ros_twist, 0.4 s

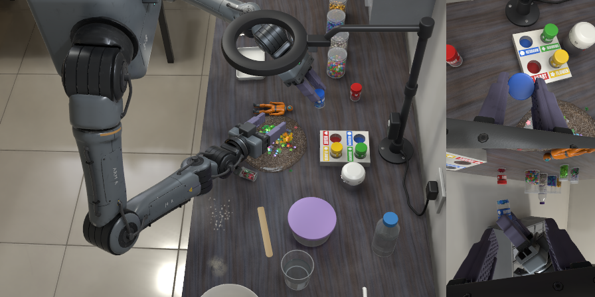R 344 30 136, 58 78 -23, -81 56 -17, 60. L 464 135 145, 61 -26 -75, -39 -92 0, 31. Base. Camera 421 -1015 1498, -12 57 -81, 99 10 -8

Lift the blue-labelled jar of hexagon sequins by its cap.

right_twist: {linear: {x: 0.093, y: 0.136, z: -0.035}, angular: {x: 0.00, y: 0.00, z: 0.00}}
right_gripper: {position: 0.060}
left_twist: {linear: {x: -0.158, y: -0.054, z: 0.023}, angular: {x: -0.05, y: -0.11, z: -0.04}}
left_gripper: {position: 0.000}
cmd_vel: {linear: {x: 0.000, y: 0.000}, angular: {z: 0.000}}
